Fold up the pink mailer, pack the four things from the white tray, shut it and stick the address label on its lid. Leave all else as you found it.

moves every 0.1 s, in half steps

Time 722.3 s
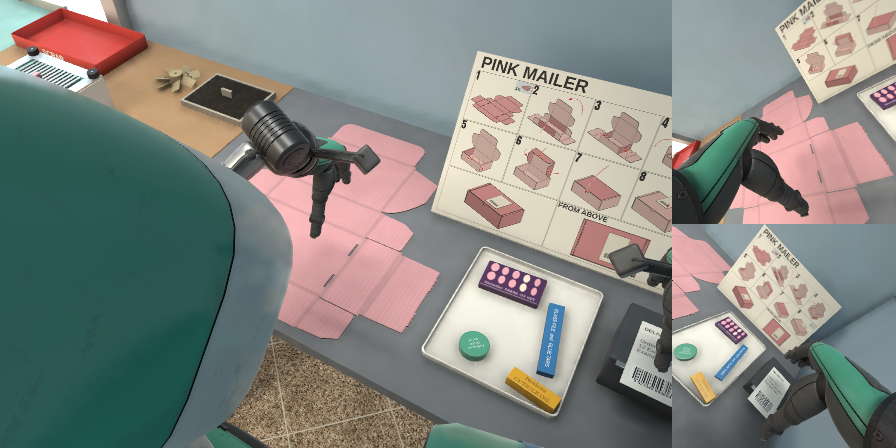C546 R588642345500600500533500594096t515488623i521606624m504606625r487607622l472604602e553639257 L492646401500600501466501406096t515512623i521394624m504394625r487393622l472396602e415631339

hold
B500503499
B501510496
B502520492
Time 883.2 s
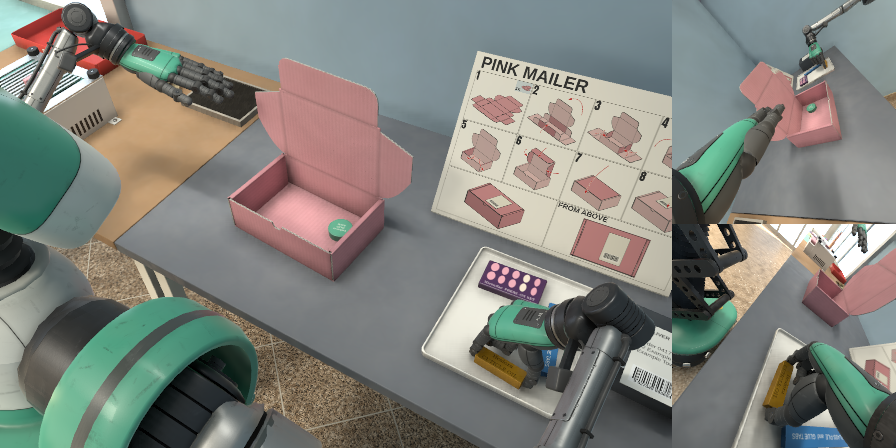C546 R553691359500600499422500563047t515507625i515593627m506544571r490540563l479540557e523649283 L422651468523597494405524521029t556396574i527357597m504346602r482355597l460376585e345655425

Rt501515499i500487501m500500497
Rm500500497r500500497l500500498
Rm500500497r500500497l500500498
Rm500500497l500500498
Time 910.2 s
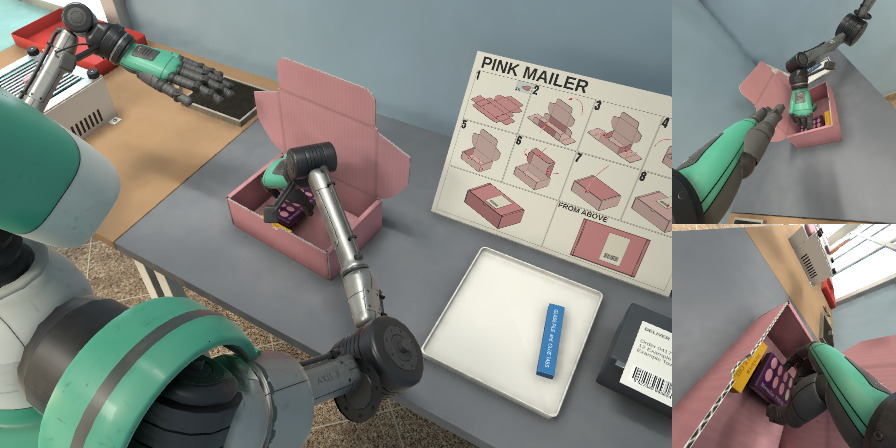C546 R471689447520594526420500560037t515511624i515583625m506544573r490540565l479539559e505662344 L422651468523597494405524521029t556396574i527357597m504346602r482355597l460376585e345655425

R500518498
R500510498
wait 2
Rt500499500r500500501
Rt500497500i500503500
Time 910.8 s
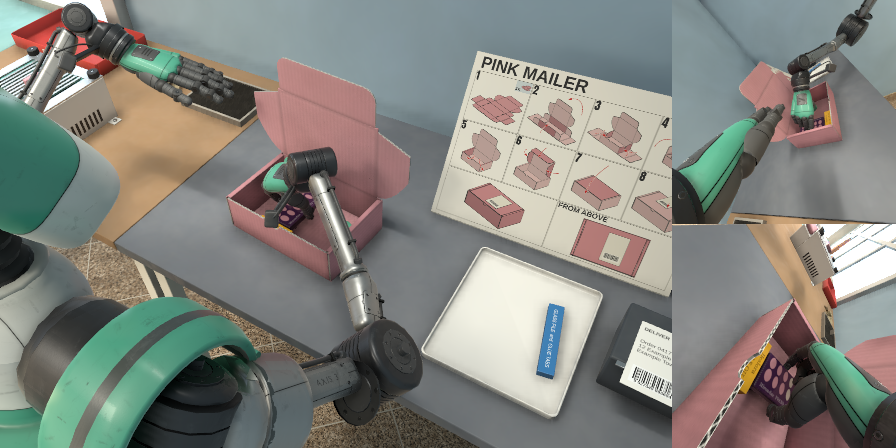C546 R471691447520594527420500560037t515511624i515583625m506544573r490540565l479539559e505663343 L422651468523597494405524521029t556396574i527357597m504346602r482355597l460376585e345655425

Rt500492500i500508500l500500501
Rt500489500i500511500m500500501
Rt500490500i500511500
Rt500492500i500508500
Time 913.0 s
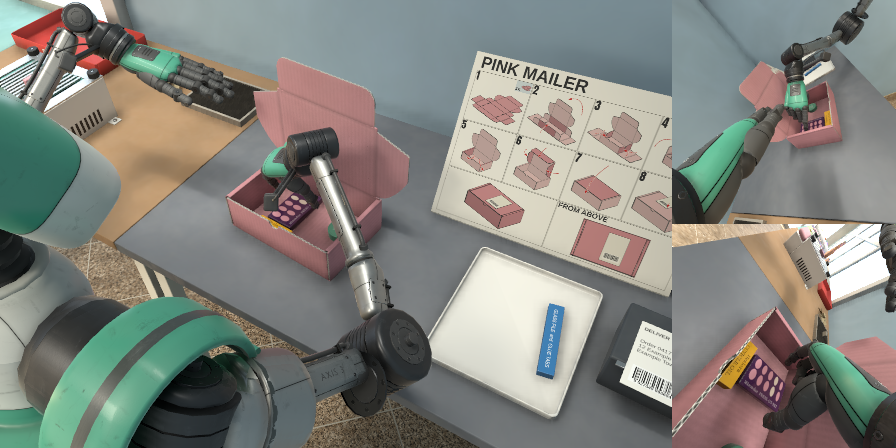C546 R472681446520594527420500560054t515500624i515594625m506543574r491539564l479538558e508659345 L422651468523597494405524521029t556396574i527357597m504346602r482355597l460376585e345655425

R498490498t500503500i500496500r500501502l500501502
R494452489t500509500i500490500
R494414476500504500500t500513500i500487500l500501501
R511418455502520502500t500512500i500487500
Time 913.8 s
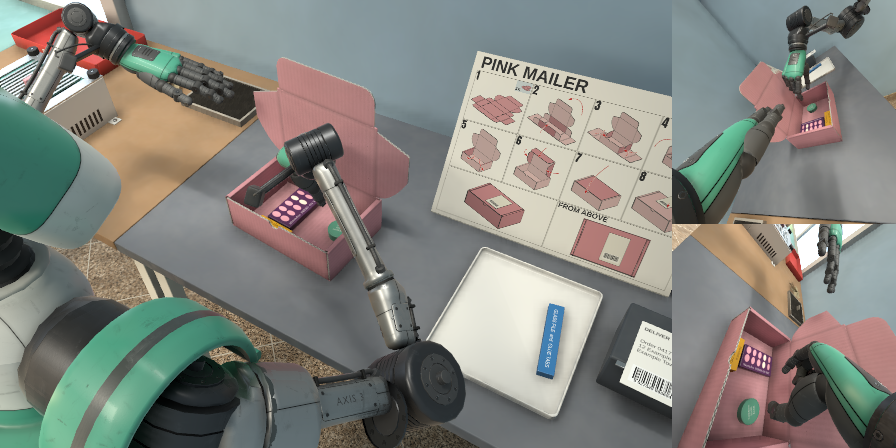C546 R484665429524595521451493587030t515515624i515576625m506543574r491540566l479539560e516658333 L422651468523597494405524521029t556396574i527357597m504346602r482355597l460376585e345655425

R575496441504564509500t500499500i500499500
R575496441502564509500t500506499i500494499m500500499r499500499l500500499
R577496442502562509500t500502500i500499500m499500500r499500500l499500500
R577498442504562509500t500505500i500496500m500500499l500500499
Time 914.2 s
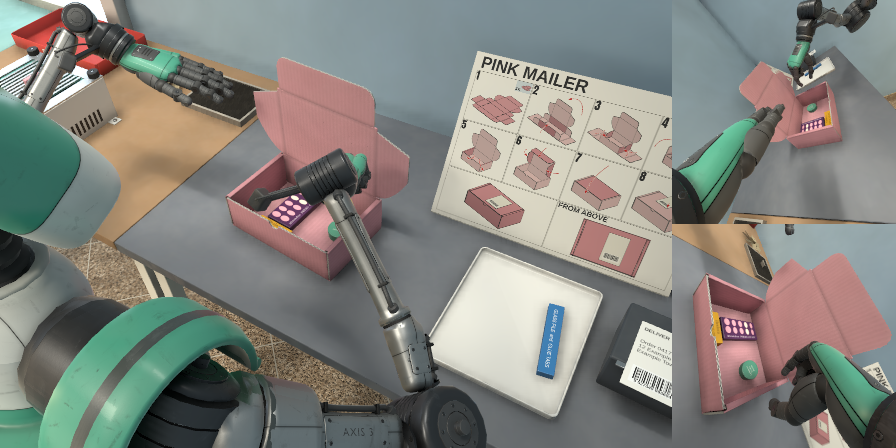C546 R497664418525596514489488599024t515519624i515573625m506543574r490540566l479539559e520659319 L422651468524597494405524521029t556396574i527357597m504346602r482355597l460376585e345655425

R577498442504564509500t500500501i500503501m500500501l500500501
R577498442502564509500t500499500l501500500
R577496442502564509500
R579498442503564507500
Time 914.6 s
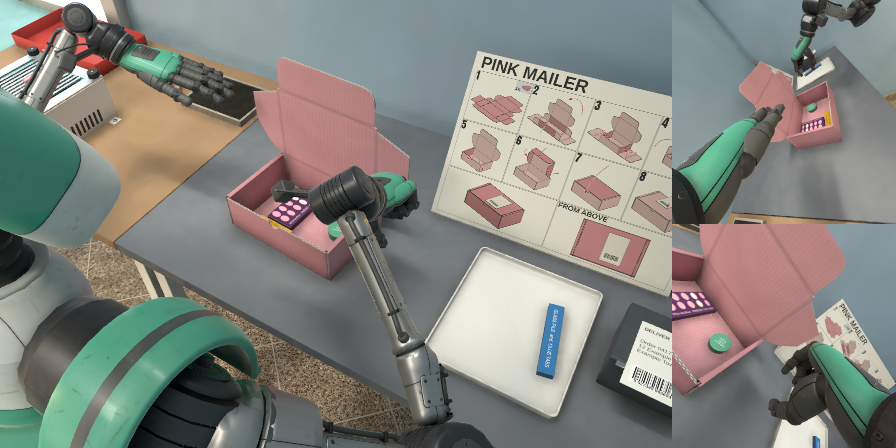C546 R513663405522597507534486593026t515518624i515575626m506543574r490540566l479539560e521659309 L422651468524597494405524521029t556396574i527357597m504346602r482355597l460376585e345655425

R580500444503564507500
R585506451504564509500
R589510460504564509500
R590514465502564509500
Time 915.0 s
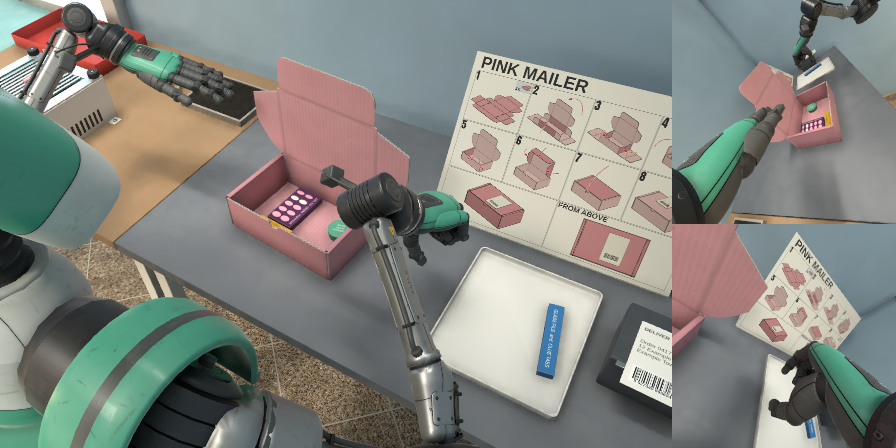C546 R532664394517599501576487563026t515518624i515576626m506543575r490540566l479539559e522659303 L422651468524597494405524521029t556396574i527357597m504346602r482355597l460376585e345655425

R592516465502562509500
R592516465502562509500e503498505
R592516465502564509500e504496511
R592514465505564507500
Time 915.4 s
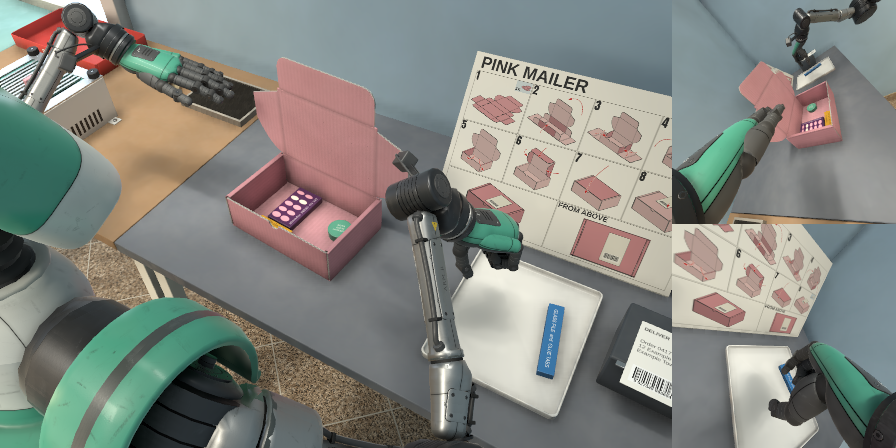C546 R551668386509600497597492522026t515518624i515576626m506543575r490540566l479539559e522658304 L422651468523597494405524521029t556396574i527357597m504346602r482355597l460376585e345655425

R590516465505564507500
R590516465504564509500
R590518467504562509500
R579536471503552507500
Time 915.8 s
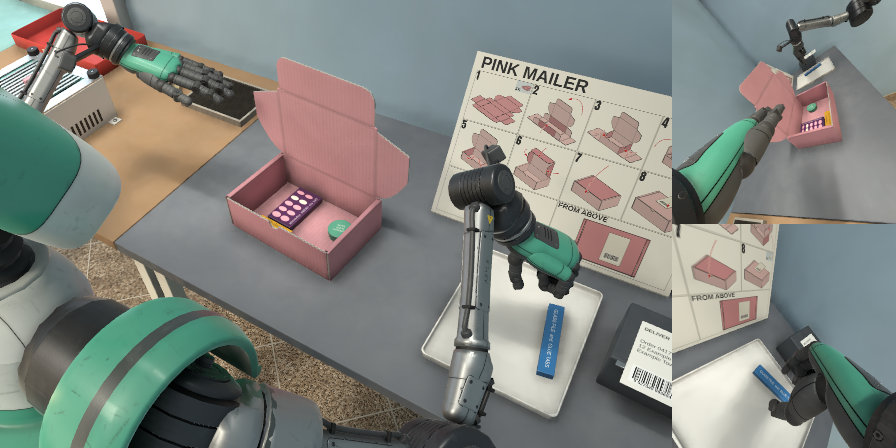C546 R570671379501600499597499478026t515518624i515576626m506543575r490540566l479539559e522658309 L422651468523597495405524521029t556396574i527357597m504346602r482355597l460376585e345655425

R562554475501542504500
R533542486502524502500
R511518494500510500500
R500502500
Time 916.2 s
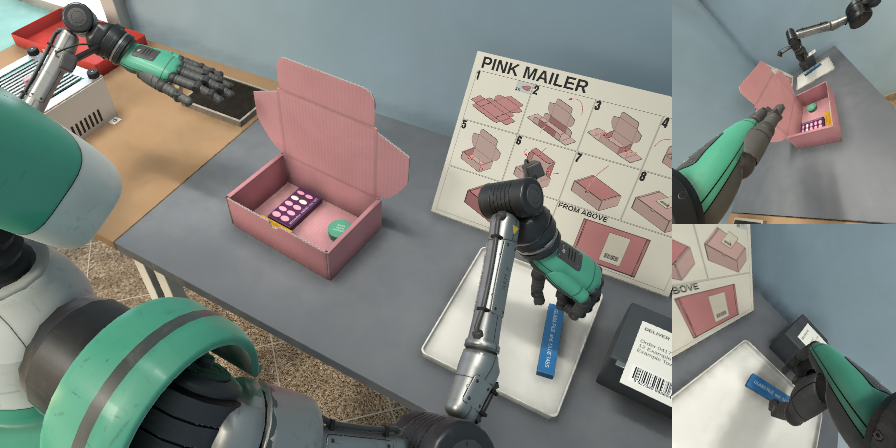C546 R576678377499600500593501463026t515518624i515576626m506543575r490540566l479539559e521659312 L422651468523597494405524521029t556396574i527357597m504346602r482355597l460376585e345655425

hold
R500504500
R503526496
R503550494
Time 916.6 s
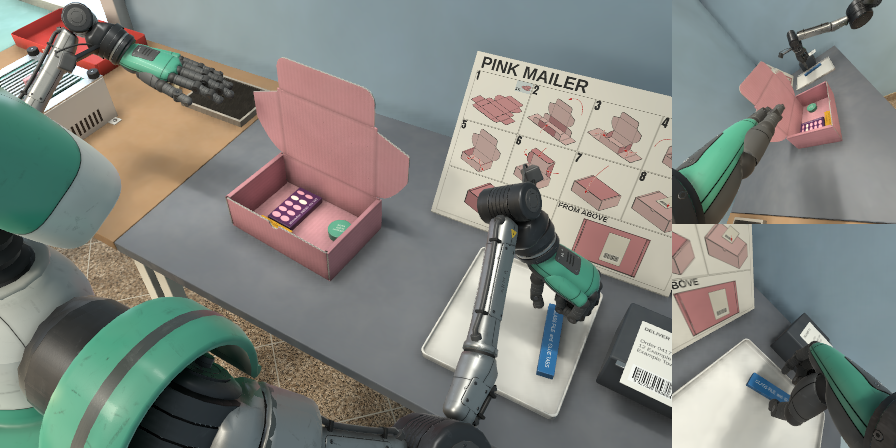C546 R576682376499600499593500463026t515518624i515576626m506543575r490540566l479539559e521660312 L422651468523597494405524521029t556396574i527357597m504346602r482355597l460376585e345655425

R501552494
R501540496e496506489
R500528498
R500522498
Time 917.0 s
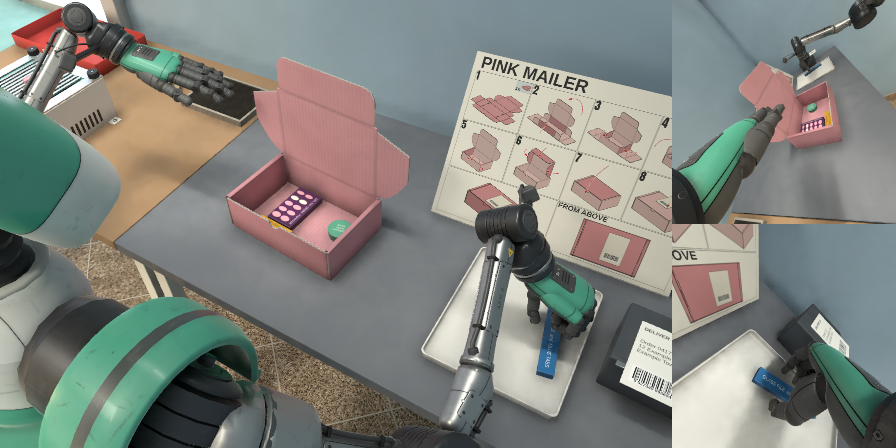C546 R576690376500600499593500463026t515518624i515576626m506543575r490540566l479539559e519662309 L422651468523597494405524521029t556396574i527357597m504346602r482355597l460376585e345655425

hold
R500504500
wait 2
Rt500505500i500494500
hold
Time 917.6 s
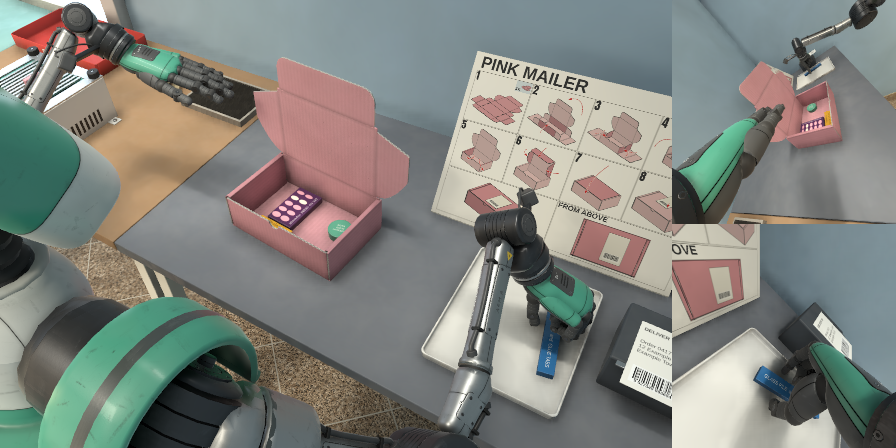C546 R576691376500600499593500463024t515520624i515574626m506543575r490540566l479539559e519662309 L422651468523597494405524521029t556396574i527357597m504346602r482355597l460376585e345655425

Rt500505500
Rt500504500i500493499
Rt500504500i500493499
Ri500494500
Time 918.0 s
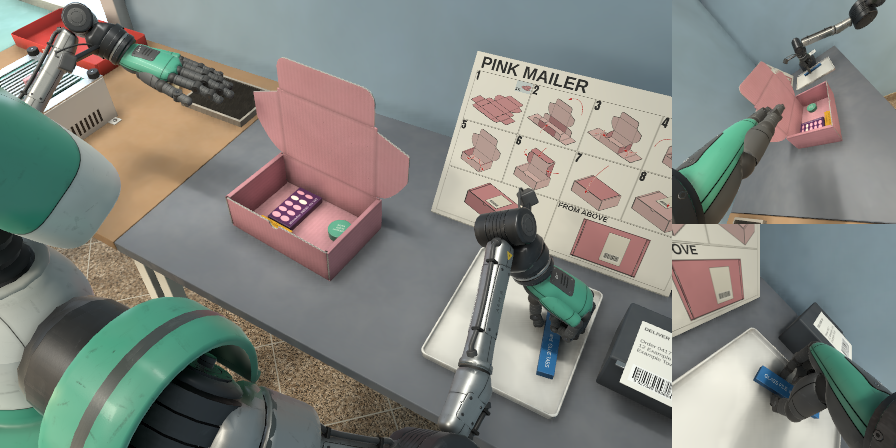C546 R576691376500600499593500463015t515525624i515566625m506543575r490540566l479539559e519662309 L422651468523597494405524521029t556396574i527357597m504346602r482355597l460376585e345655425

Rt500504500i500496500
Rt500504500i500496500
Rt500504500i501495500
Rt499500500i500499500
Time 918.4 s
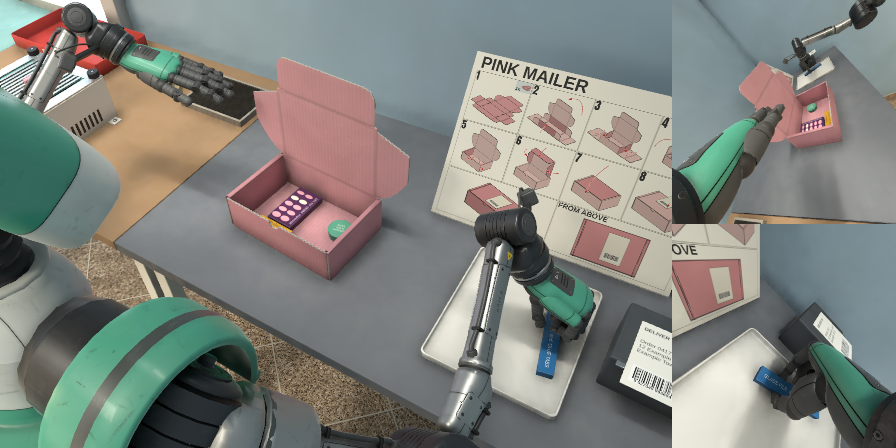C546 R576691376500600499593500463011t515527625i515564626m506543575r490540566l479539559e519662309 L422651468523597494405524521029t556396574i527357597m504346602r482355597l460376585e345655425

Rt500506498i501493498m500500499r500500499l500500499
Rt501513496i502487495m500500497r500500497l500500497
Rt502518495i503484494l501500497
Ri502485495m500500497r500500497
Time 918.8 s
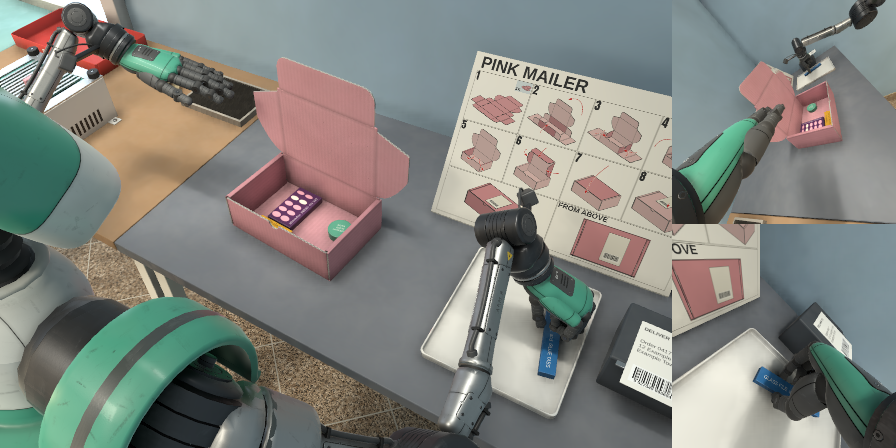C546 R576691376500600499593500463009t515528624i516562625m506544572r490540563l479539557e519662309 L422651468523597494405524521029t556396574i527357597m504346602r482355597l460376585e345655425

Ri502485495m500500497r500500497l501501498
Rm500500497l501500498
Rm500500497r500500497l500500498
Rm500500497r500501497l500500498
hold
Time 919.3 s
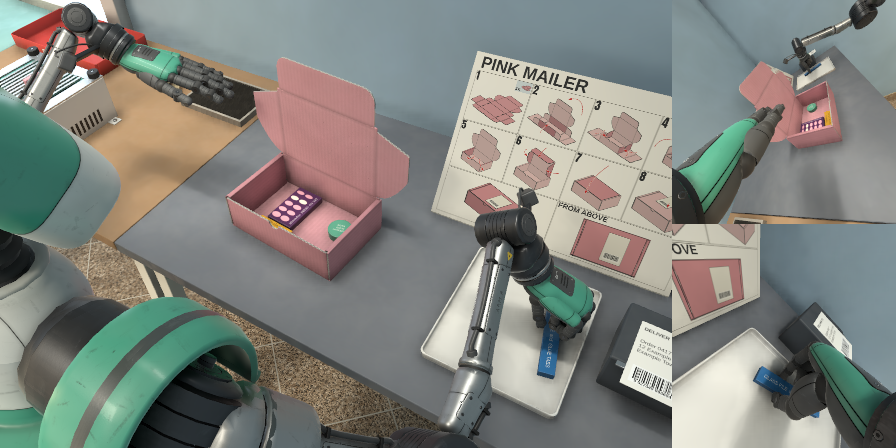C546 R576691376500600499593500463009t515529624i516562625m506544569r490540560l479539555e519662309 L422651468523597494405524521029t556396574i527357597m504346602r482355597l460376585e345655425

Rm500500497r500501497l500501498
R498496500
R500492500m500500497r500501498l500501498
R500480500
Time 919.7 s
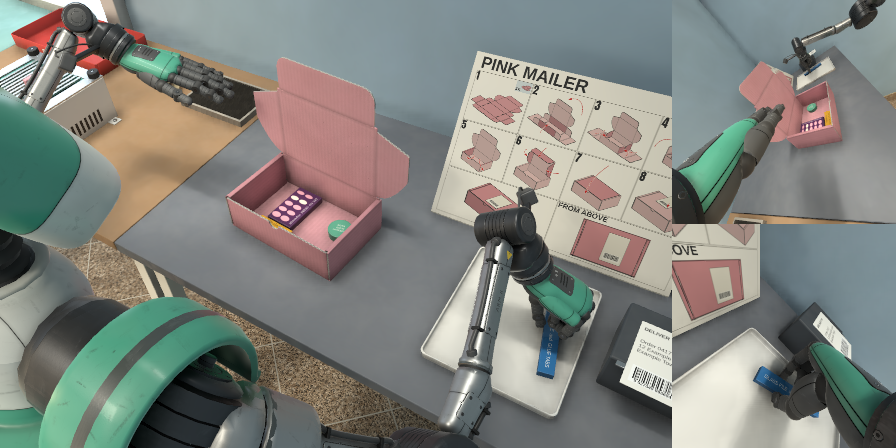C546 R576690376500600499593500463009t515529624i516562625m507544565r490541557l478541552e519662309 L422651468523597494405524521029t556396574i527357597m504346602r482355597l460376585e345655425

R500466500
R500450500m500501499r500501499l500501499
R502436500
R500444500
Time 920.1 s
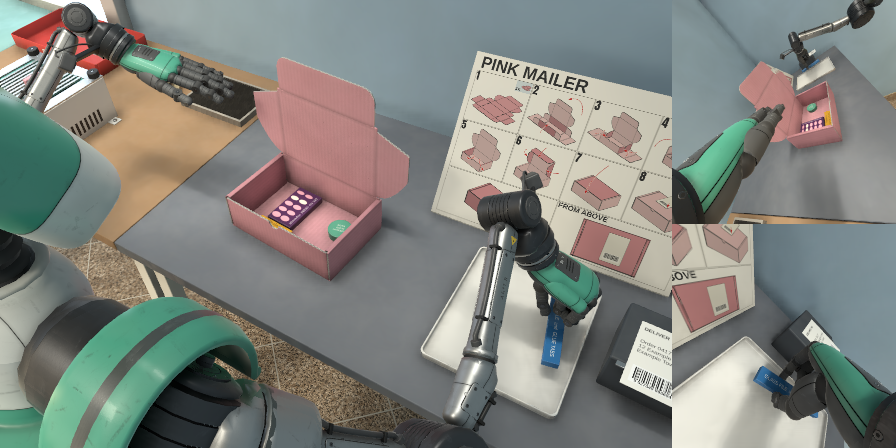C546 R576681376500600499593500463009t515529624i516562625m507545563r490542556l478542551e521660311 L422651468523597494405524521029t556396574i527357597m504346602r482355597l460376585e345655425

R500470500
hold
hold
R500500500
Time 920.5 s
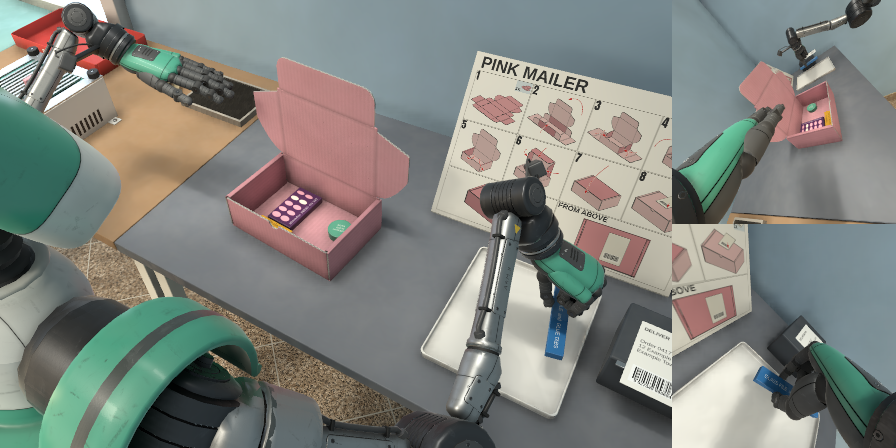C546 R576677376500600499593500463009t515529624i516562625m507545563r490542556l478542551e521659311 L422651468523597494405524521029t556396574i527357597m504346602r482355597l460376585e345655425

R482482509500486500500
R452450525500462500500
R426438533500442502500
R413452526500434502500e505496466
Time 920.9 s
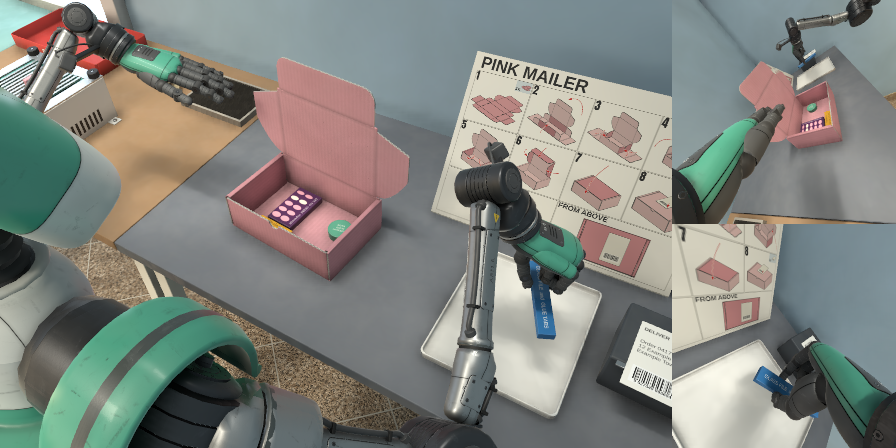C546 R566668381500600499600500492009t515529624i516562625m507545563r490542556l478542551e522658309 L422651468523597494405524521029t556396574i527357597m504346602r482355597l460376585e345655425

R409474515502434502500e501500453
R409486509502434502500
R407490506502434502500
R403492506500434502500
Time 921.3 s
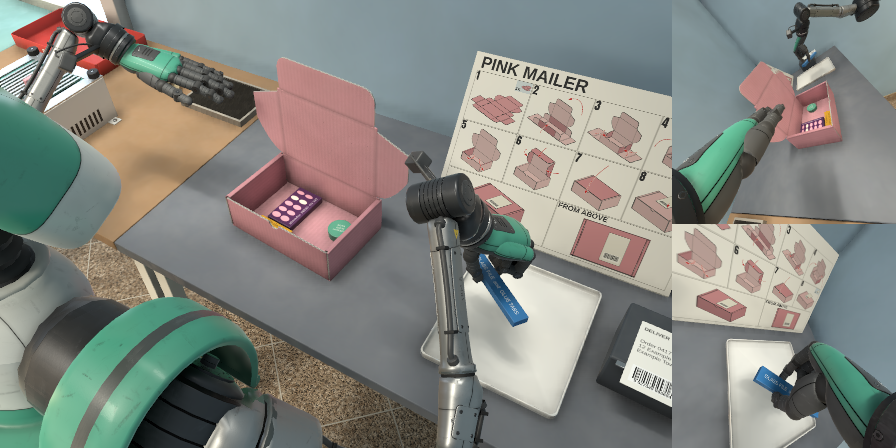C546 R549665383500600499595500533009t515529624i516562625m507545563r490542556l478542551e522658300 L422651468523597494405524521029t556396574i527357597m504346602r482355597l460376585e345655425

R403492506500434502500
R405492506500434502500t503517495r500501500
R407492508501432504500
R406494510501432504500
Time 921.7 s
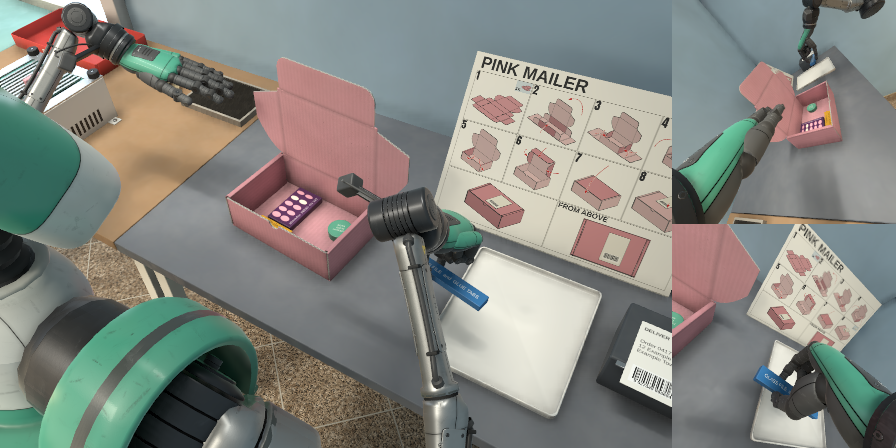C546 R527664384500600499564501577009t516529624i516562625m507545563r490543556l478542551e520659294 L422651468523597494405524521029t556396574i527357597m504346602r482355597l460376585e345655425

R412496522500434502500
R422498544500434502500
R431502562502434502500
R436504569502434502500
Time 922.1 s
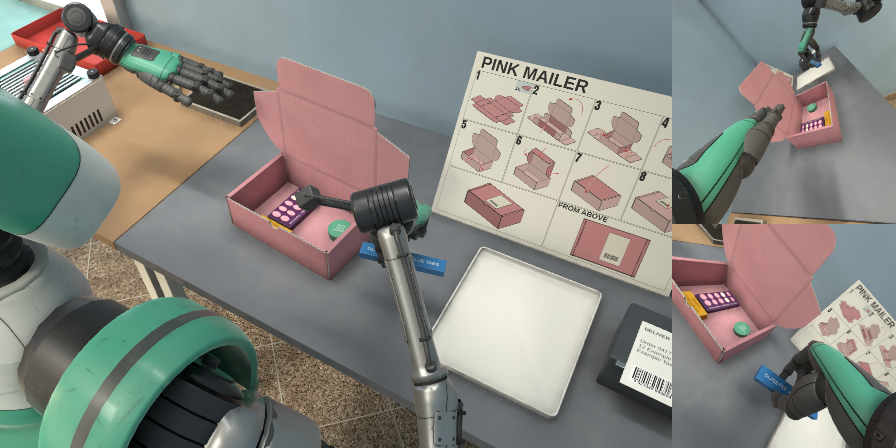C546 R513663392500600499528501596009t516529624i516562625m507545563r490543556l478542551e520660299 L422651468523597495405524521029t556396574i527357597m504346602r482355597l460376585e345655425

R437504571502434502500
R437502571502434502500
R437504573502434502500
R437504573502434502500
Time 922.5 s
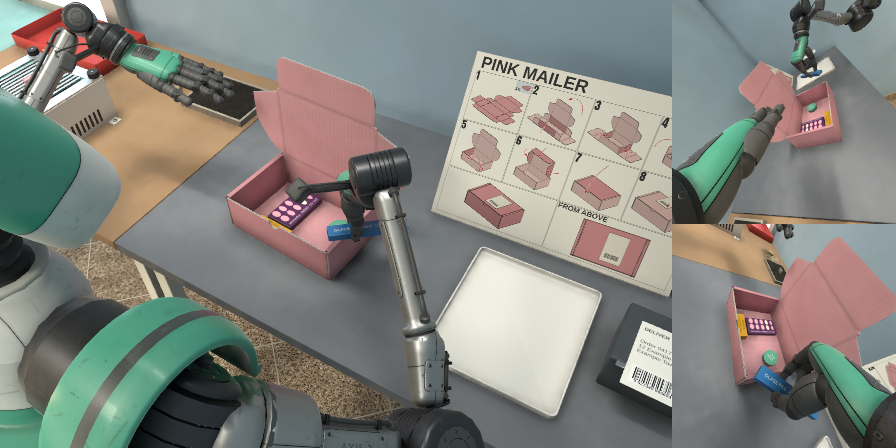C546 R498664409500600499475501597009t516529624i516562625m507545563r490543556l478542551e519662315 L422651468523597495405524521029t556396574i527357597m504346602r482355597l460376585e345655425

R437504573502434502500
R435504571502434502500
R435508571502434502500
R437516571502436500500
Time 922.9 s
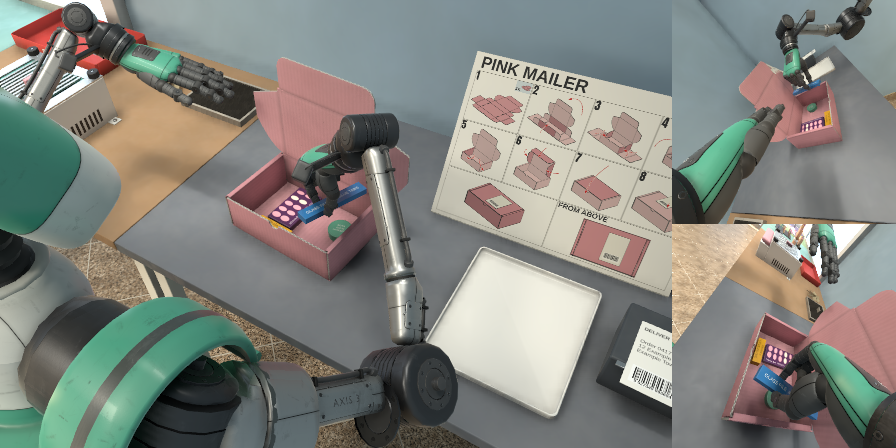C546 R485666424499600499433500574009t516529624i516562625m507545563r490543556l478542551e514659334 L422651468523597495405524521029t556396574i527357597m504346602r482355597l460376585e345655425

R448542557502450500500
R468578530502472500500
R486596509
R496584499
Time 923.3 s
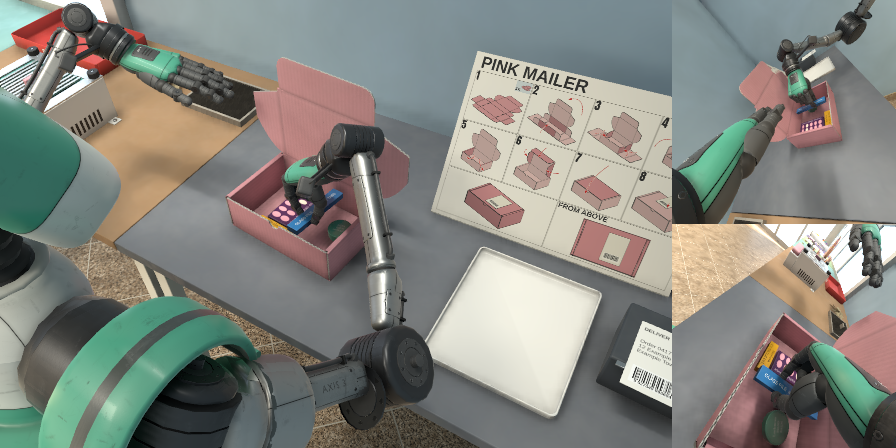C546 R479682430499600499420500561009t516529624i516562625m507545563r490543556l478542551e508662341 L422651468523597494405524521029t556396574i527357597m504346602r482355597l460376585e345655425

R500560498
R500542498
R500528500500500500500
R500522500
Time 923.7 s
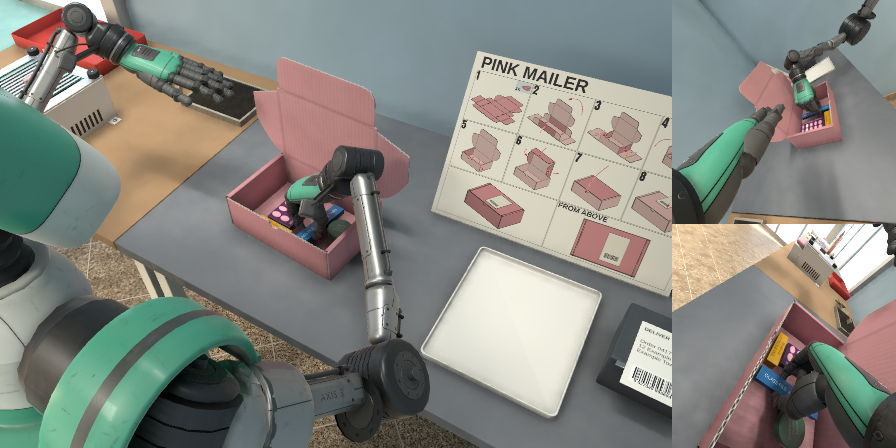C546 R479690430499600499421500561009t516529624i516562625m507545563r490543556l478542551e507665338 L422651468523597494405524521029t556396574i527357597m504346602r482355597l460376585e345655425

R500514500
hold
R500504498
hold
Rt500517495
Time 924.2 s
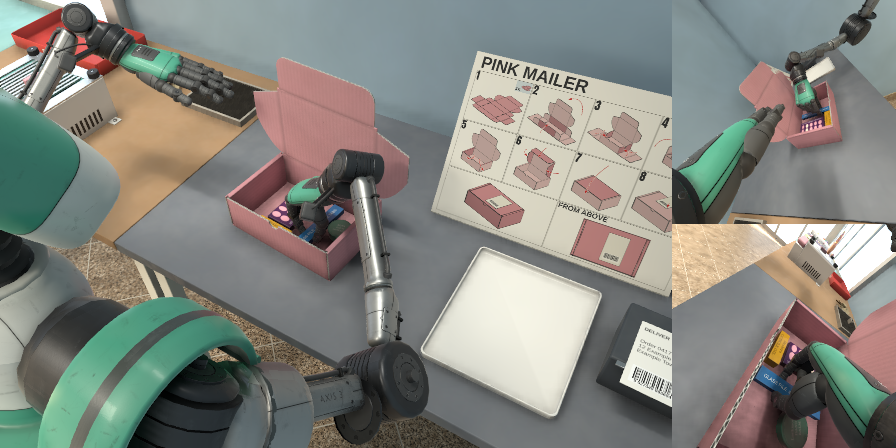C546 R479691430499600500421500561009t516529624i516562625m507545563r490543556l478542551e507666338 L422651468523597494405524521029t556396574i527357597m504346602r482355597l460376585e345655425

Rt500508498i501492498
Rt501500500i500499500
Rt500499500i500501500
R500504500t500499500i500502500
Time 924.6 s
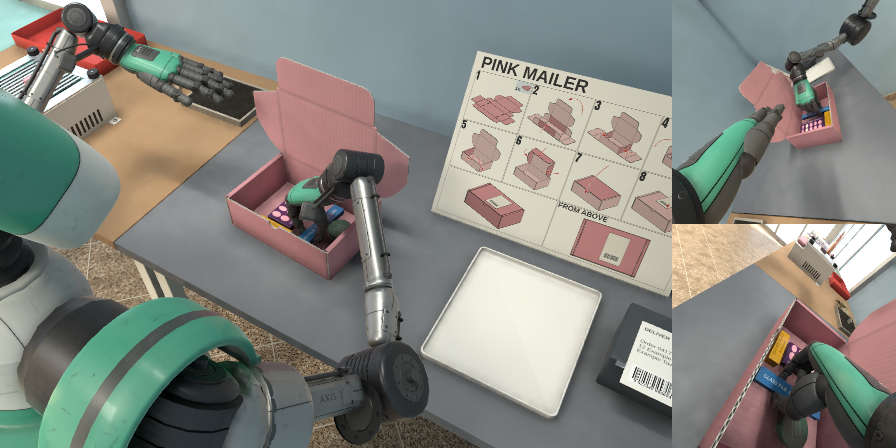C546 R479691430499600500421500561012t516527624i516563625m507545563r490543556l478542551e507666338 L422651468523597494405524521029t556396574i527357597m504346602r482355597l460376585e345655425

Rt500498500i500503500
Rt500497500i500503500
Rt500491500i500511500m500500502r500499504l501499503
Rt499490500i499513500m500499507l500499503
Rt499490500i499513500m500498508r500498507l501498506
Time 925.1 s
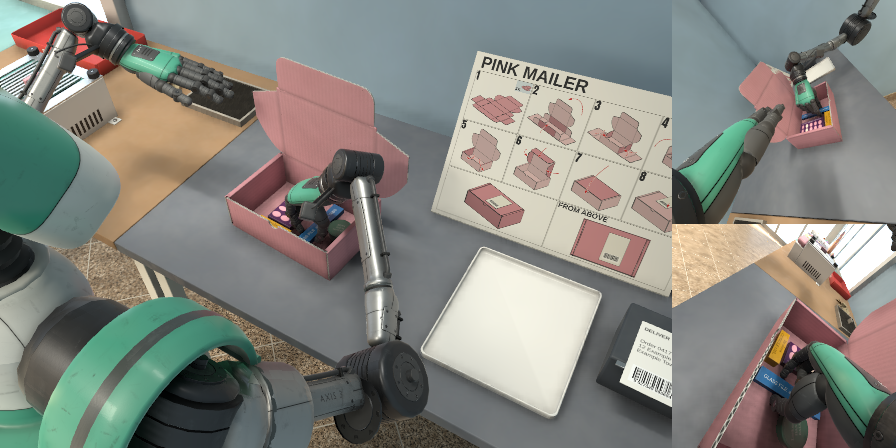C546 R479691430499600500421500561020t516522624i516570624m507544565r490542559l478541553e507666338 L422651468523597494405524521029t556396574i527357597m504346602r482355597l460376585e345655425

Rt498493500i499510501m500499507l500499504
Rt499495500m500500505r499500503l500500503
Rt500502500i500503501r500499504l500499504
Rt501510500i501495500m500500501r500499502l501499502
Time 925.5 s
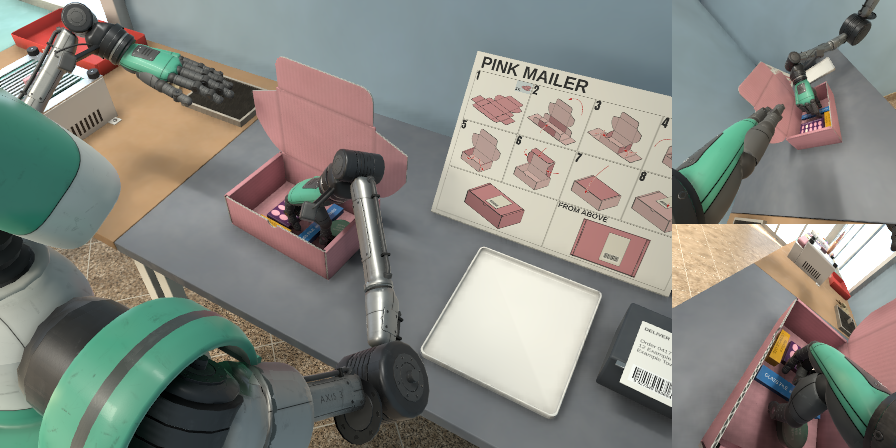C546 R479691430499600500421500561030t515515624i515577625m507543573r490541564l478540557e507666338 L422651468523597495405524521029t556396574i527357597m504346602r482355597l460376585e345655425

Rt501517498i501487498m500500497r500500499l501500499
Rt501522496i502479496r500500497
Rm500500497r500500497
Rt501508499i501492499m500500497r500500497l501500498
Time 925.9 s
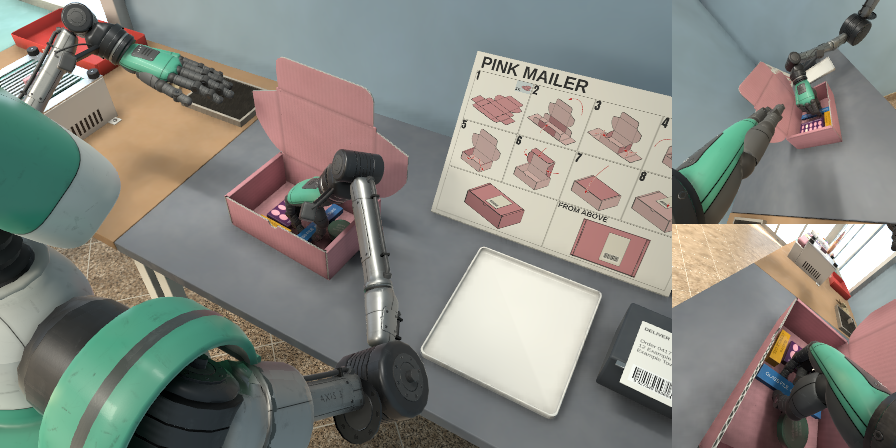C546 R479691430499600500421500561008t516531623i516565624m507543570r490540563l479540557e507666338 L422651468523597494405524521029t556396574i527357597m504346602r482355597l460376585e345655425

Rt500502500i500498500m500500497l501501498
Rt500500501i500500501m500500497r500500497l500500498
Rt500498500i500502500m500500497r500501497l500500498
Rt500497500m500501499r500501498l500500499
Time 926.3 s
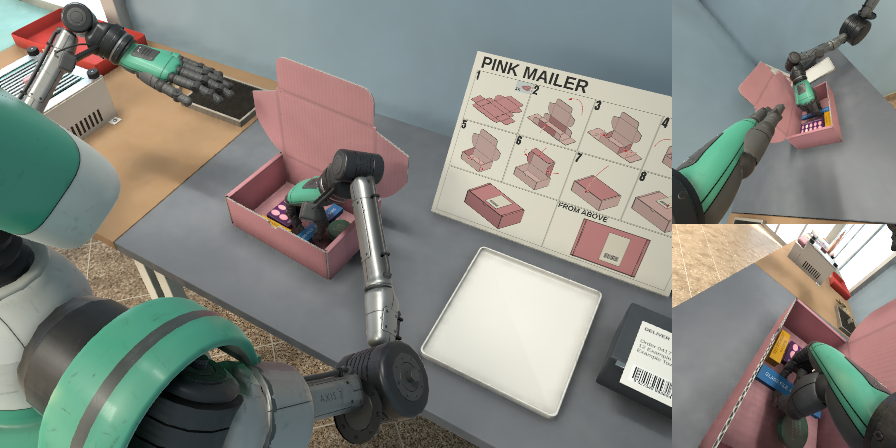C546 R479691430499600500421500561010t515530623i516566624m507543566r490541559l479540554e507666338 L422651468523597494405524521029t556396574i527357597m504346602r482355597l460376585e345655425

Rt500497500i500503500m500501501r500501500
Rt500499501i499501501m500500503r500500502l500500502
Rm500500503r500500503
R500500498i499501501m500500503r500500503l500499503
R500496500t500499501m500500503r500500503
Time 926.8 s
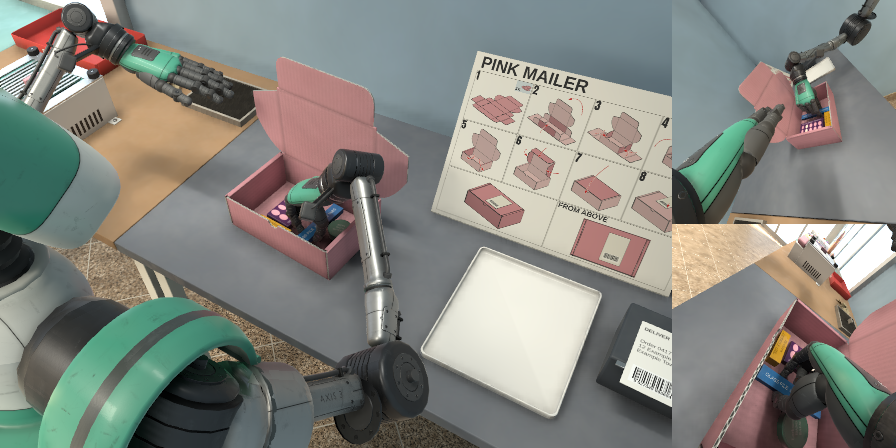C546 R479691430499600499421500561012t515529624i515567625m507544570r490541562l478540556e507666338 L422651468523597494405524521029t556396574i527357597m504346602r482355597l460376585e345655425

R500494500t500499500l501499502
R500492500t500492500i500505500m500500502r500499502
Rt500493500m499500502r500500502l500500502
Rt500493500i500505500m499500502l500500502
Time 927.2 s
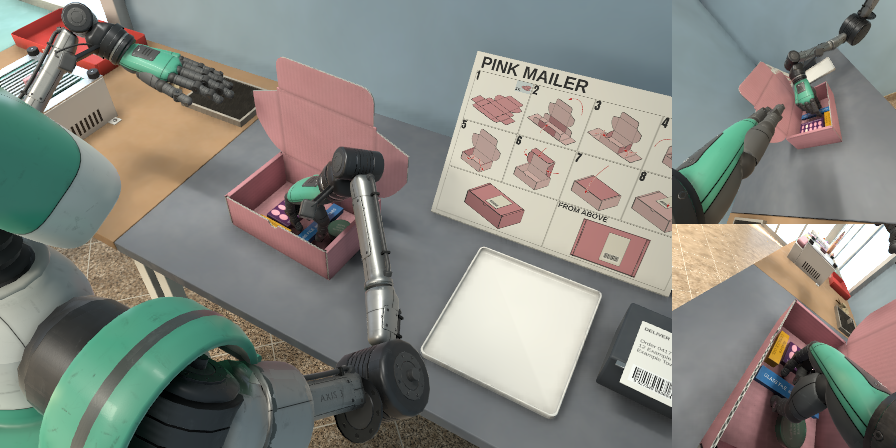C546 R479690430499600499421500561020t515522624i515572625m506544572r490541564l479539558e507665338 L422651468523597494405524521029t556396574i527357597m504346602r482355597l460376585e345655425

Rm500500502r500500502
hold
Rm500500501
R500494500
R500486500
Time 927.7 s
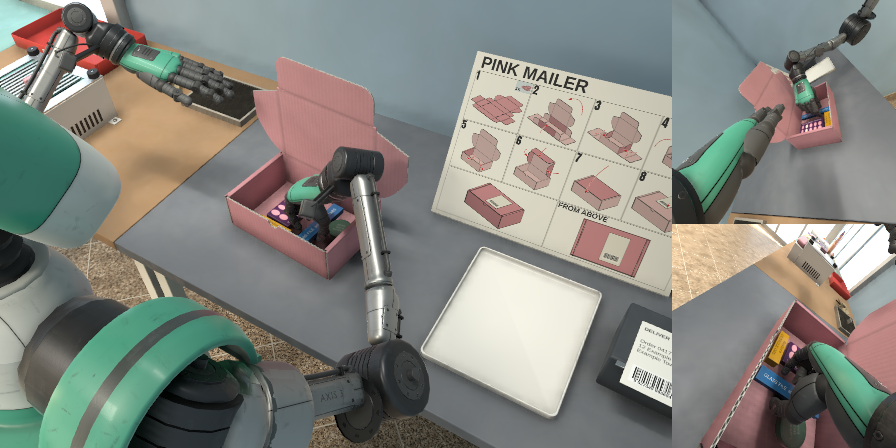C546 R479690430499600499421500561023t515520624i515574625m506544574r490540566l479539559e507665338 L422651468523597494405524521029t556396574i527357597m504346602r482355597l460376585e345655425

R500472500
R500454500
R500456500
R498476500
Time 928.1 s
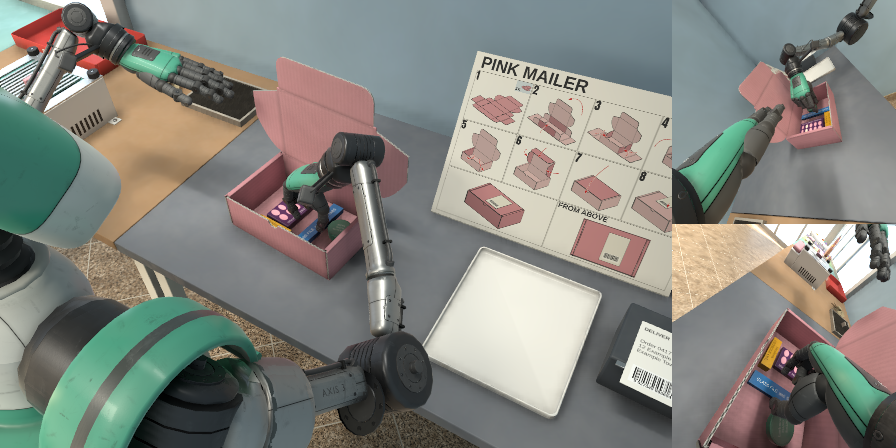C546 R479682430499600499421500561023t515520624i515574625m506543574r490540566l479539559e508663340 L422651468523597494405524521029t556396574i527357597m504346602r482355597l460376585e345655425

hold
R500500500
hold
R502474498t500494500i500506500 L514490492501488496500
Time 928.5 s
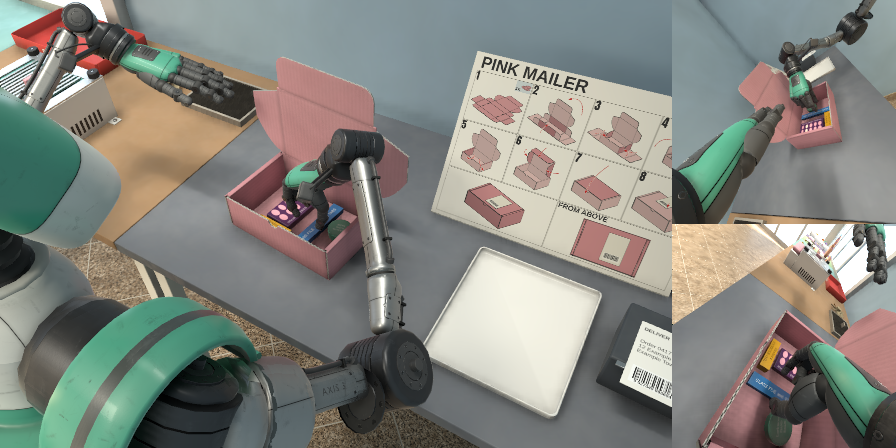C546 R479681430499600499421500561023t515520624i515574625m506543574r490540566l479539559e508662340 L422651468524597495405524520029t556396574i527357597m504346602r482355597l460376585e345655425

R504426499t500488500i500512500 L536474483504464491500
R515408485497510506500t500483500i500516500 L554460474505446485500
R534432460493528517500t500484500i500515500 L559456469506440481500
R550470441489542526500i500510500 L561456467508438481500
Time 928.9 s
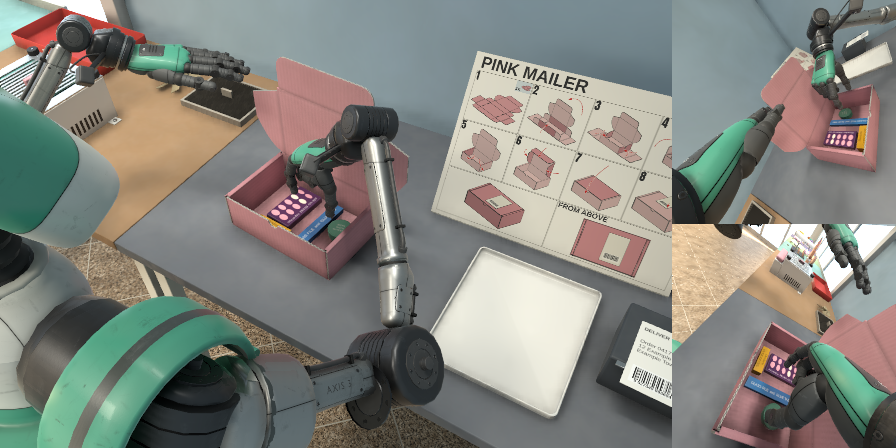C546 R483666425492600497429496571050t515503624i515591625m506544574r490540566l479539559e511659340 L433643464533594509407535485029t555396574i527357597m504346602r482355597l460376585e342659421

R558492434488550532500 L563458468508438481500e514520492
R558500432485552534500 L565458468508440479500e536520501
R556504431485552534500 L565458470506440479500e557516509
R551516437486548530500 L569460469506444481500e582508516
